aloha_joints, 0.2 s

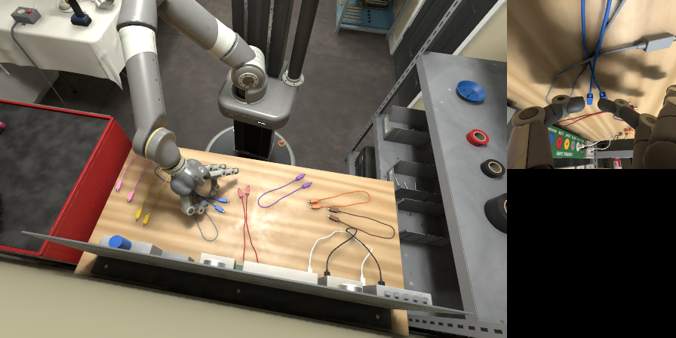R joints 72 41 74 119 -31 53 -172, 522 18 884, 8 44 -89, -97 24 3, 19, tips 0 -23 157, 30 125 157, 0 20 160, -30 125 157. Torso joints 645. Base. Camera 760 216 1666, -45 -11 -89, -30 95 3
[1.254, 0.709, 1.284, 2.079, -0.544, 0.922, -2.994, 0.13, 0.000, -0.023, 0.157, 0.030, 0.125, 0.157, 0.000, 0.020, 0.160, -0.030, 0.125, 0.157, 0.645, 0.000, 0.000, 0.000]

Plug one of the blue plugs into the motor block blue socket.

[1.256, 0.780, 1.302, 2.088, -0.602, 0.894, -2.927, 0.13, 0.000, -0.023, 0.157, 0.030, 0.125, 0.157, 0.000, 0.020, 0.160, -0.030, 0.125, 0.157, 0.645, 0.000, 0.000, 0.000]
